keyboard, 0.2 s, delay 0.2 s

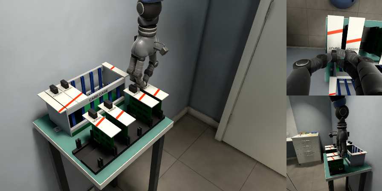R 22 509 748, -3 100 -2, -66 -3 -75, 9, tips 0 -17 176, 15 15 178, -15 15 178. Camera 652, 3 62 79, 100 -4 0

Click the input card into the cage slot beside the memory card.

> d1 r29 s1 x9
